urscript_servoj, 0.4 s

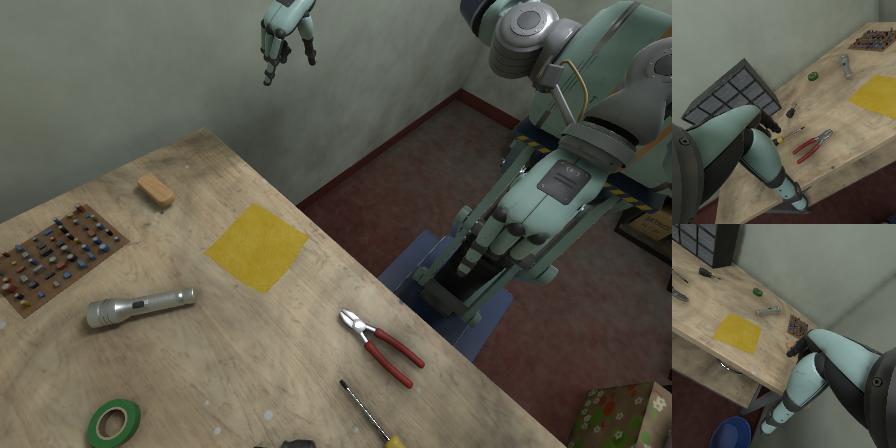R joints 58 117 -49 117 103 -56 8, 375 -528 236, 0 1 -100, 100 0 0, 73, tips 15 -12 123, 16 105 124, 6 46 86, -10 40 82. L joints 106 13 -82 114 71 -101 97, 451 -50 250, 0 0 -100, -100 0 0, 72, tips 15 12 123, 15 -105 124, 6 -44 74, -10 -40 66. Torso joints 409. Camera 761 -71 583, -45 -33 -83, -69 71 9
servoj([1.0069, 2.0346, -0.8591, 2.0425, 1.7994, -0.9775, 0.1325]) # right
rq_move(62) # right
set_thumb([0.015, -0.012, 0.123]) # right
set_index([0.016, 0.105, 0.124]) # right
set_middle([0.006, 0.046, 0.086]) # right
set_ring([-0.010, 0.040, 0.082]) # right
servoj([1.8486, 0.2282, -1.4302, 1.9842, 1.2459, -1.7615, 1.6991]) # left
rq_move(64) # left
set_thumb([0.015, 0.012, 0.123]) # left
set_index([0.015, -0.105, 0.124]) # left
set_middle([0.006, -0.044, 0.074]) # left
set_ring([-0.010, -0.040, 0.066]) # left
set_torso([0.409])

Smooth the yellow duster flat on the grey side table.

servoj([1.0054, 2.0285, -0.8603, 2.0375, 1.8038, -0.9778, 0.1334]) # right
rq_move(70) # right
set_thumb([0.015, -0.011, 0.124]) # right
set_index([0.015, 0.100, 0.125]) # right
set_middle([0.006, 0.043, 0.075]) # right
set_ring([-0.010, 0.040, 0.066]) # right
servoj([1.8407, 0.2287, -1.4280, 1.9836, 1.2387, -1.7523, 1.7100]) # left
rq_move(70) # left
set_thumb([0.015, 0.010, 0.124]) # left
set_index([0.015, -0.099, 0.125]) # left
set_middle([0.006, -0.043, 0.075]) # left
set_ring([-0.010, -0.040, 0.067]) # left
